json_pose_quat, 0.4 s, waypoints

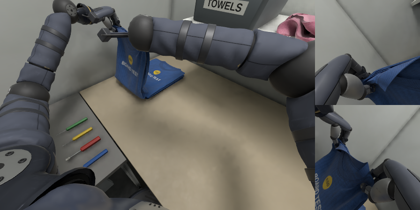R 575 248 289, 52 21 -83, 77 31 56, 0, tips 22 47 121, 21 63 128, 3 46 126, -13 47 122, -27 49 109. L 686 434 289, 54 -14 -83, -80 21 -56, 3, tips 15 -33 126, 21 -52 126, 1 -50 127, -13 -48 122, -28 -49 109. Base. Head 20 49. Camera 124 27 493, 62 23 -75, 34 -94 0
{"right": {"position": [0.575, 0.248, 0.289], "rotation": [0.164, 0.534, 0.792, 0.245], "gripper": 0.000, "thumb": [0.022, 0.047, 0.121], "index": [0.021, 0.063, 0.128], "middle": [0.003, 0.046, 0.126], "ring": [-0.013, 0.047, 0.122], "little": [-0.027, 0.049, 0.109]}, "left": {"position": [0.686, 0.434, 0.289], "rotation": [0.180, -0.585, 0.756, -0.232], "gripper": 0.003, "thumb": [0.015, -0.033, 0.126], "index": [0.021, -0.052, 0.126], "middle": [0.001, -0.050, 0.127], "ring": [-0.013, -0.048, 0.122], "little": [-0.028, -0.049, 0.109]}, "base": [0.000, 0.000, 0.000], "head": [0.351, 0.851]}

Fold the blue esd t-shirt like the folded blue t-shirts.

{"right": {"position": [0.603, 0.232, 0.263], "rotation": [0.170, 0.553, 0.779, 0.240], "thumb": [0.020, 0.069, 0.108], "index": [0.019, 0.031, 0.116], "middle": [0.005, 0.036, 0.119]}, "left": {"position": [0.715, 0.420, 0.263], "rotation": [0.185, -0.593, 0.749, -0.232], "gripper": 0.000, "thumb": [0.020, -0.074, 0.106], "index": [0.019, -0.029, 0.116], "middle": [0.006, -0.037, 0.120], "ring": [-0.012, -0.047, 0.121]}, "head": [0.350, 0.852]}
